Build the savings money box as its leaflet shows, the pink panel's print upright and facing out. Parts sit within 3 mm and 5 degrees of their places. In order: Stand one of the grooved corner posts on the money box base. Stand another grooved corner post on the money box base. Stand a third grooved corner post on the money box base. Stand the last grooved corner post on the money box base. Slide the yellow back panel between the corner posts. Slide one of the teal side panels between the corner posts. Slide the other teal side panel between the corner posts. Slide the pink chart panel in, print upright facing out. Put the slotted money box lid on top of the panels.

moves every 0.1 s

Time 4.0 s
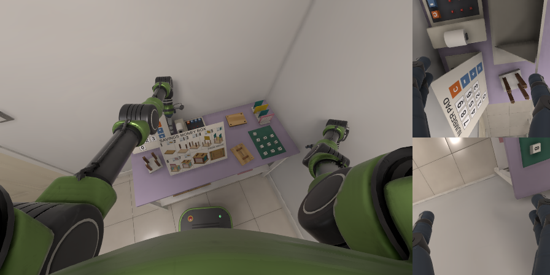C561 R658718338500600500493500600126t500425646i512574647m488574647e600629298 L447697389500600500507500400126t500575645i512426647m488426647e444607327 E496561

R499498498t500501500i500499500m500499500 L499498496
R498498499503500497500t500509500i500491500m500491500 L492500499502499500500
R496498499507500493500t500512500i500488500m500488500 L480504503506497500500
R489497500512502488500t500511500i500489500m500489500 L464507506511494500500
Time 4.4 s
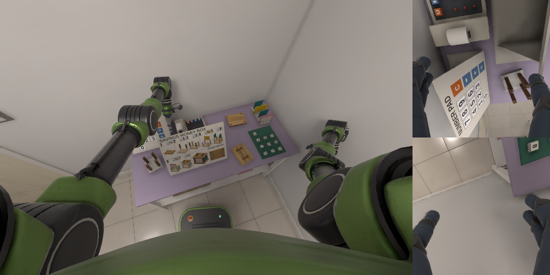C561 R658718338504600504493496600112t500435646i512564647m488564647e598632296 L444698391500600503509503400126t500575645i512426647m488426647e443608326 E496561

R481493501517503484500t500510499i500490499m500490499 L450509507514492500500
R467488506520506484500t500511500i500489500m500489500 L438508505518490501500
R452483512522509486500t500511500i500489500m500489500 L428506501521488502500
R439479518521512492500t500512500i500488500m500488500 L422502494523487504500
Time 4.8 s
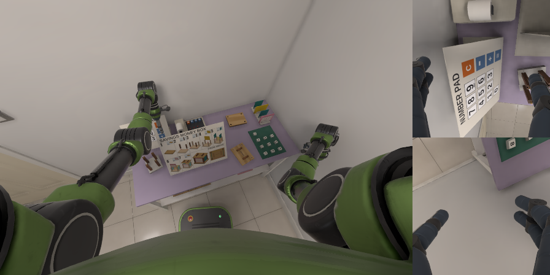C561 R649713339521595524498476597087t500447646i512551647m488551647e582647279 L425699390497597522520522405126t500575645i512426647m488426647e435623312 E496561

R430477523520513497500t500511500i500489500m500489500 L420495486523487505500
R426476525519513502500t500511500i500489500m500489500 L422488476523487506500
R425476525519513504500t500511500i500488500m500488500 L427481467523487507500
R424475525519513506500t500512500i500488500m500488500 L433475458522487508500
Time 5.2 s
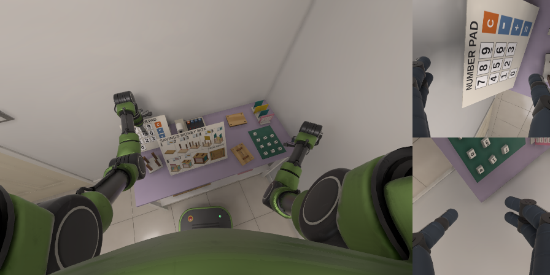C561 R626705348526588540512456589060t500461646i512538647m488538647e568653269 L400696384486588545531547417126t500575645i512426647m488426647e428639293 E496561

R424475525519513508500t500512500i500488500m500488500 L439469451521487509500
R424475526519512510500t500512500i500488500m500488500 L446465446520487510500
R425476526518511512500t500506500i500496500m500496500 L453461442518488510500
R425476527516510514500t500505499i500496499m500496499 L461458440517488510500
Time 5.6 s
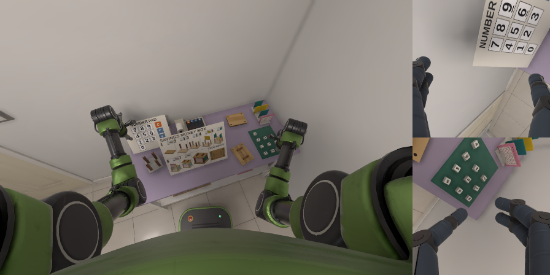C561 R601697357524581554529441575037t500473646i512527647m488527647e560655262 L382684367471574560536567435126t500575645i512426647m488426647e429650272 E496561

R425476527513510516500t500504500i500496500m500496500 L467455438516489510500
R425475528510509518500t500503499i500497499m500497499 L474453437515489511500
R425475527508509519500t500507498i500495499m500495499 L479451436514489511500
R425475528505509520500t500501500i500499500m500499500 L485451439513490510500
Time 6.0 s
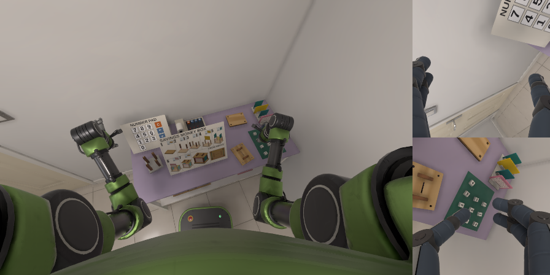C561 R577689366516578561548440564027t500478644i512523646m488523646e557656261 L373669347455559567534580451126t500575645i512426647m488426647e435655254 E496561

R425475528502510521500t500504499i500497499m500497499 L490454443512491510500
R425474529499510521500t500499501i500499501m500499501 L494458449510492509500
R425474529495510520500t500502500i500498500m500498500 L497463455508493508500
R425474529492510519500t500499501i500500501m500500501 L499471466506495506500
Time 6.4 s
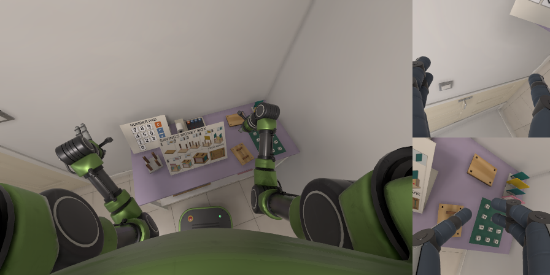C561 R552681375506581558567454558025t500479645i512521646m488521646e556654269 L370655331444547569530588464126t500575645i512426647m488426647e443657242 E496561

R425474530489511518500t500503499i500498499m500498499 L500483480
R424474530488512517500t500499500i500500501m500500501
R424474530486513516500
R424474529485513514500t500498501i500500501m500500501
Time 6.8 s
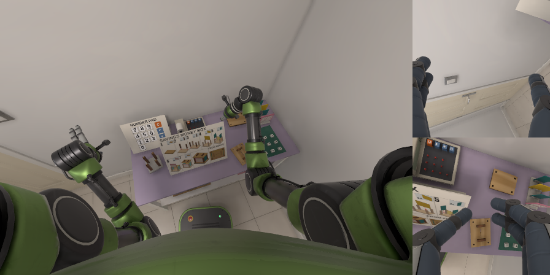C561 R527674385497589546581475553025t500479645i512521647m488521647e551649285 L370652328442544569528590466126t500575645i512426647m488426647e445657239 E496561

R425473528485514512500
R425473528485514510500
R425473527485515508500
R425473527486515507500
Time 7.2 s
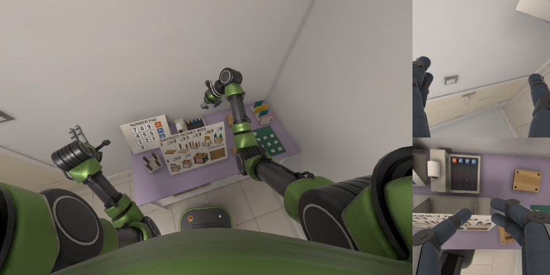C561 R503666393494595530591493541026t500478646i512521647m488521647e542639302 L371652327442544568528590466126t500575645i512426647m488426647e446657239 E496561

R425474527488515506500
R430476526487514504500
R437479524484513500500
R452483519482511497500
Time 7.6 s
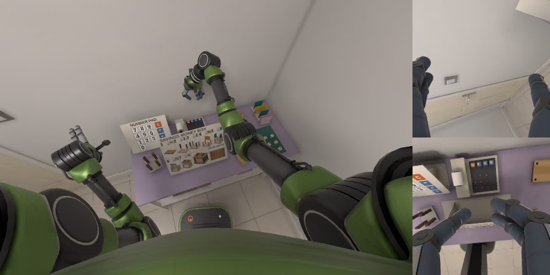C561 R480658402495599515596501527026t500478646i512521647m488521647e531623316 L371652327442544568528590466126t500575645i512426647m488426647e446657239 E496561

R468488513482507495500
R484493506486504496500
hold
hold
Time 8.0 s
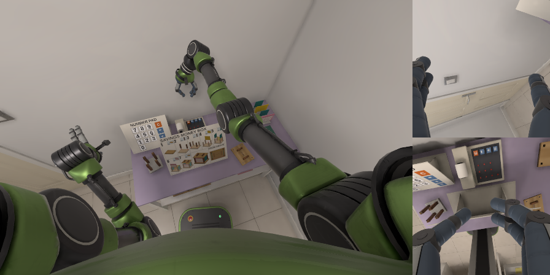C561 R475652403500600500598500521026t500478646i512521647m488521647e524600326 L371648328443544569528590465126t500575645i512426647m488426647e445652238 E496561

R502498498
hold
hold
hold
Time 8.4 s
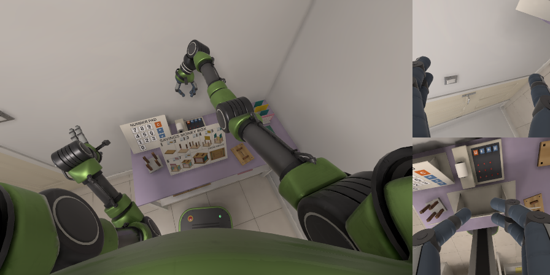C561 R474656404500600500598500522026t500478646i512521647m488521647e523604327 L371652327442544569528590466126t500575645i512426647m488426647e446656239 E496561

hold
R502499498
R502498497 L502498498
hold
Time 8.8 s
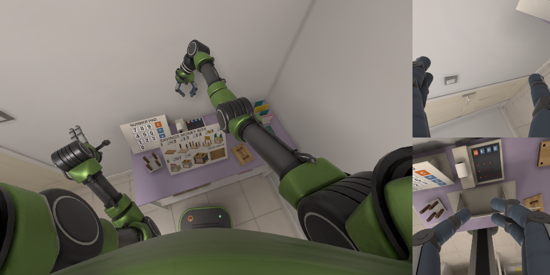C561 R474656404500600500598500522026t500478646i512521647m488521647e523604327 L371652327442544569528590466126t500575645i512426647m488426647e446657238 E496561

hold
R502499498
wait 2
B500499503
B499496511
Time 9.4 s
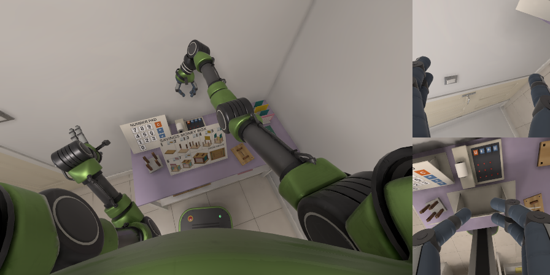C561 R474656404500600500598500522026t500478646i512521647m488521647e523604327 L371652327442544568528590466126t500575645i512426647m488426647e446657238 E496561

B498491524
B497486537
B497482549
B496479559
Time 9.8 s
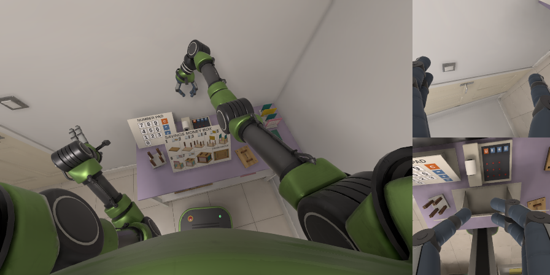C561 R471657406500600500597500524026t500478646i512521647m488521647e522605330 L370653327441544567529590466126t500575645i512426647m488426647e447657240 E496561

B495475568
B495473574
R501499498 B495471579
B496471581
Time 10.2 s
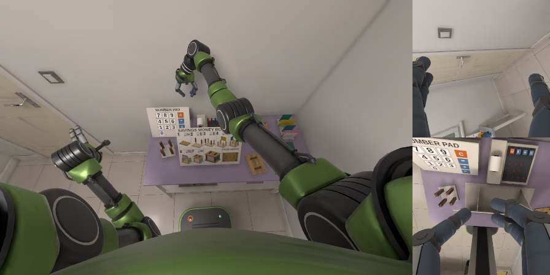C561 R471653402500600500597500524026t500478646i512521647m488521647e522601326 L370649322441544567529590467126t500575645i512426647m488426647e447653236 E496561

B495470581
B496471579
B495473574
B496476567
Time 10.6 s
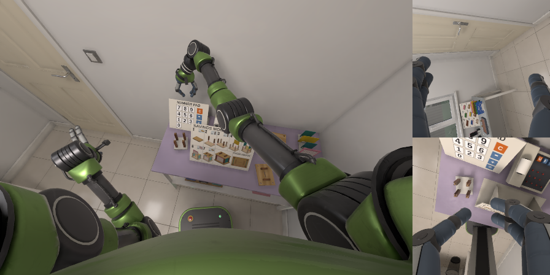C561 R472655405500600500597500524026t500478646i512521647m488521647e523603329 L370651326441544568529590466126t500575645i512426647m488426647e447656239 E496561

B496479558
B497483549
B497487537
B498491524
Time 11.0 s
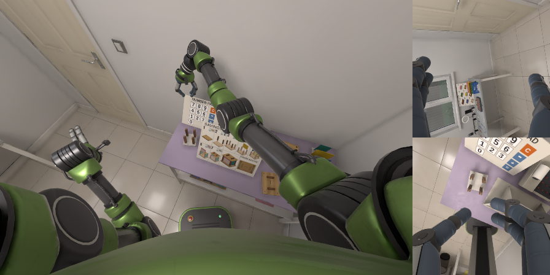C561 R476655399500600500597500522026t500478646i512521647m488521647e526603323 L373651322442544568528590466126t500575645i512426647m488426647e449656234 E496561

B499496511
hold
hold
hold
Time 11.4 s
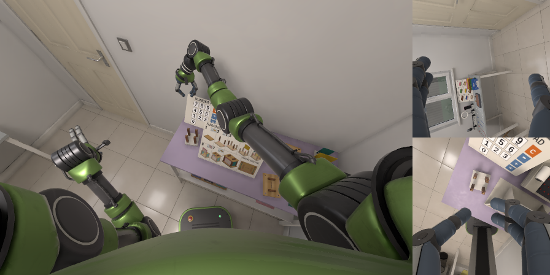C561 R475655403500600500598500521026t500478646i512521647m488521647e524603326 L372651327443544569528590466126t500575645i512426647m488426647e447655238 E496561

hold
hold
hold
hold
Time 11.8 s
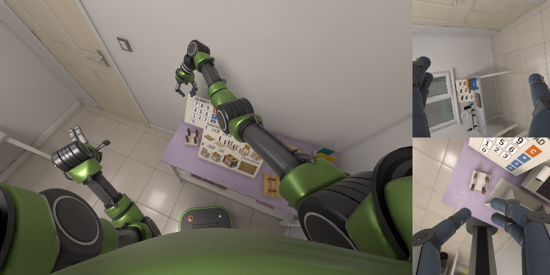C561 R478655399500600500598500521026t500478646i512521647m488521647e527604322 L374651323443544569528590466126t500575645i512426647m488426647e449656234 E496561

R501501498 L501501499
R501505499e500503502 L501505499e499506501
R501511498e500509502 L501511499e499512501
R501517498e500516502 L501517499e498519502
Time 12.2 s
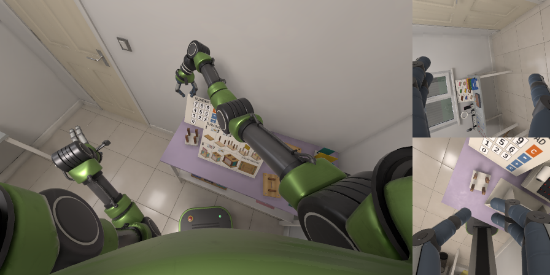C561 R475656403500600500598500521026t500478646i512521647m488521647e525604326 L372652327443544569528590466126t500575645i512426647m488426647e447656238 E496561

R502522498e500521501 L501522499e499524502
R502527499e500524501 L501527499e500526500
R502532499e500525501 L501532499e501527498
R501531499e500524502 L501531499e501527499
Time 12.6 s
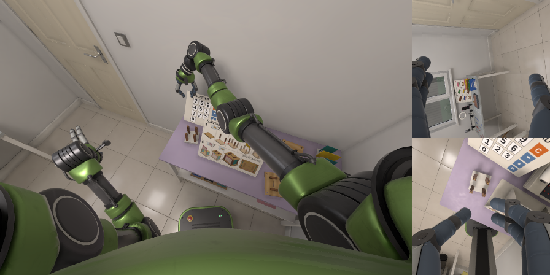C561 R473658403500600500598500521026t500478646i512521647m488521647e522606326 L369655327443544569528590466126t500575645i512426647m488426647e444658237 E496561

R501528498e500524501 L501529499e500527500
R501526498e500524501 L501526499e499527501
R501526498e500524501 L501526499e499527501
R501526498e500524501 L501525499e499527501
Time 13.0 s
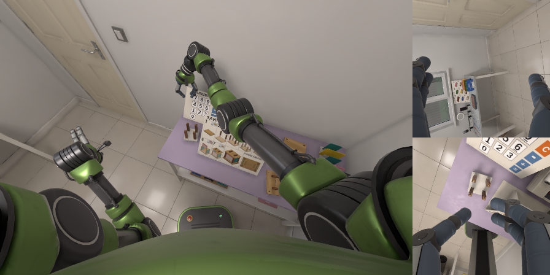C561 R476657410500600500598500521026t500478646i512521647m488521647e525604332 L372653333443544569528590466126t500575645i512426647m488426647e448656244 E496561

R501526498e500524502 L501526499e499527501
R501525499e500524502 L501526499e499527501
R502527499e500525502 L501527499e499528501
R502526499e500525502 L502526498e499528501
